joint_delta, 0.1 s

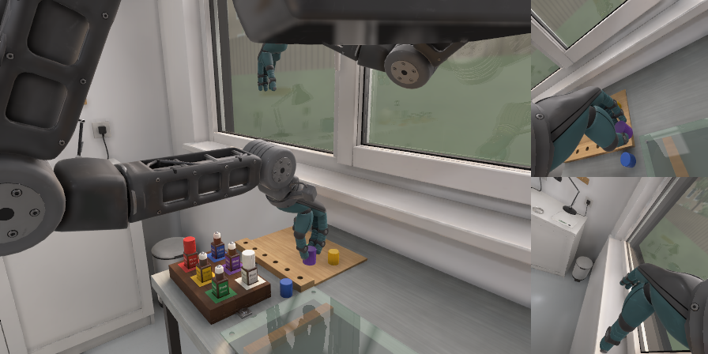R joints 58 8 -43 79 20 -90 39, 672 -45 420, 0 0 -100, 100 1 0, 96, tips 15 -12 123, 21 106 124, 4 106 125, -13 107 122. L joints -1 33 -61 119 7 -52 13, 253 -5 107, -1 0 -100, -58 82 0, 17, tips 15 -29 124, 24 -62 125, 6 -62 125, -10 -41 59. Torso joints 492. Camera -325 234 432, 93 -25 -27, -26 -96 -3

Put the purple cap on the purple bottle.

L413480590543371438654486t500492498i498506498m500505498r500500499
